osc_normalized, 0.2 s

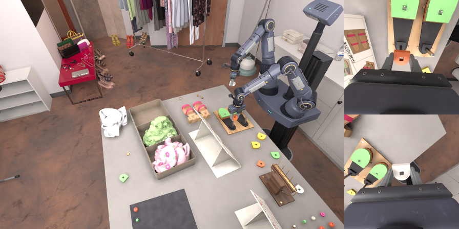R 353 -251 206, 0 0 -100, -63 -78 0, 46. L 492 46 133, 0 0 -100, -100 1 0, 42. Base. Camera 1191 900 1241, -17 -68 -71, -95 31 -7

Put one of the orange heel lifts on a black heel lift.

[0.000, 0.000, 0.000, 0.000, 0.000, 0.000, 0.34, 0.012, -0.008, -0.065, 0.000, 0.000, 0.000, 0.42, 0.000, 0.000, 0.000]
